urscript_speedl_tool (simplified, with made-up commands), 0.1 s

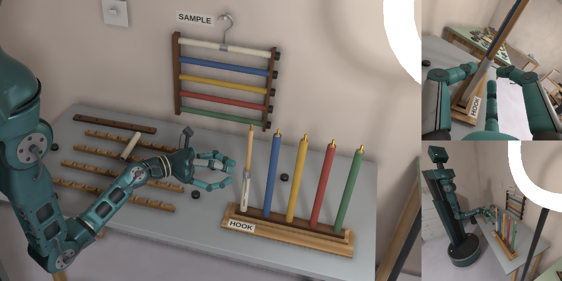R 63 866 898, 98 2 -21, -21 -1 -98, 32, tips 0 -37 153, 16 9 152, -15 9 153. Base. Camera 1759, 1 64 76, 100 -2 0

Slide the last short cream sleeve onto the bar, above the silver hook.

speedl(in_tool([-0.002, -0.006, -0.062, 0.05, -0.05, -0.03]), a=5)
rq_move(188)
set_thumb([0.000, 0.045, 0.000])
set_index([0.035, 0.019, 0.000])
set_middle([-0.035, 0.019, 0.000])
set_base([0.000, 0.000, 0.00])
